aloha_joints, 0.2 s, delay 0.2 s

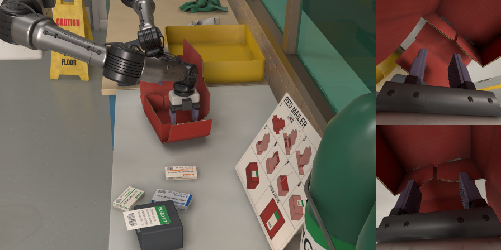R joints 81 35 -110 90 82 -65 -43, 546 -195 883, 1 0 -100, 98 19 1, 66. L joints 77 22 -101 106 58 -85 36, 485 49 928, 27 12 -95, -76 -58 -29, 40. Torso joints 393. Camera 413 -1868 1827, 8 86 -50, 100 -8 1
[1.349, 0.377, -1.765, 1.843, 1.010, -1.483, 0.633, 0.42, 1.422, 0.613, -1.912, 1.564, 1.437, -1.139, -0.757, 0.70, 0.393]

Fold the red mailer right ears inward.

[1.326, 0.450, -1.679, 1.896, 1.089, -1.549, 0.866, 0.49, 1.409, 0.610, -1.918, 1.561, 1.432, -1.131, -0.755, 0.71, 0.393]
